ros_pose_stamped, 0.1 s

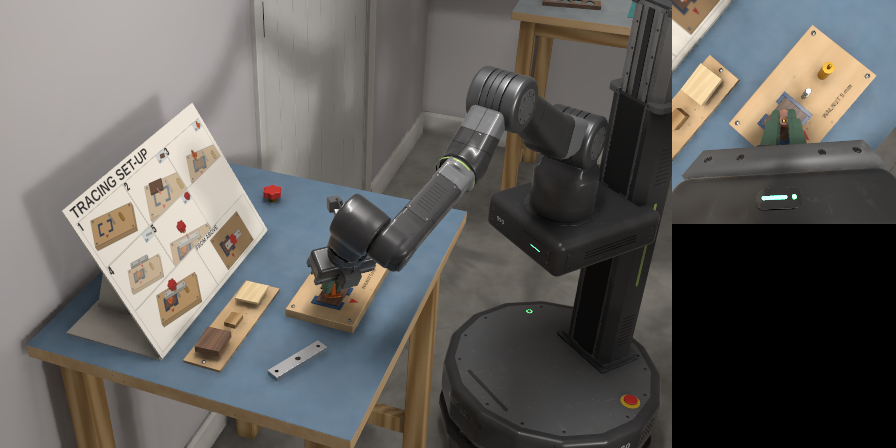R 726 145 42, -4 -47 -88, -100 8 0, 11. Base. Camera 1332 1294 1030, -39 -74 -55, -88 47 0
pose: {position: {x: 0.7259, y: 0.1450, z: 0.0423}, orientation: {x: 0.659, y: -0.712, z: 0.164, w: 0.177}}
gripper: {position: 0.0108}
base: {forward: 0.0000, left: 0.0000, turn_left: 0.000}

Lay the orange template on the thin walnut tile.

pose: {position: {x: 0.7262, y: 0.1450, z: 0.0414}, orientation: {x: 0.659, y: -0.713, z: 0.163, w: 0.176}}
gripper: {position: 0.0278}
